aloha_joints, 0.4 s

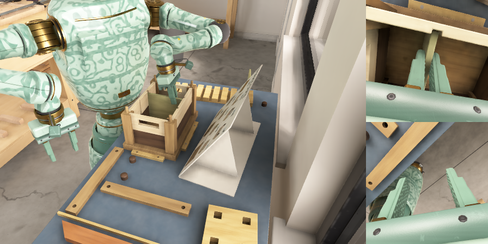R joints 123 72 -120 117 -117 98 13, 421 -362 155, 0 -1 -100, -1 -100 1, 56. L joints 92 25 -89 123 115 -123 -12, 400 80 135, 19 10 -98, 49 -87 0, 8. Torso joints 292. Base. Camera 1066 -485 682, -59 54 -60, 67 74 0
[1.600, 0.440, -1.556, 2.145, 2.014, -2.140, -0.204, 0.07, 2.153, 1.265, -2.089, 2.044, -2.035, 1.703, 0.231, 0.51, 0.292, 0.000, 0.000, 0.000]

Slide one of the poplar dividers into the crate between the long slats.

[1.602, 0.440, -1.556, 2.146, 2.017, -2.139, -0.203, 0.29, 2.153, 1.265, -2.089, 2.044, -2.035, 1.703, 0.231, 0.51, 0.292, 0.000, 0.000, 0.000]
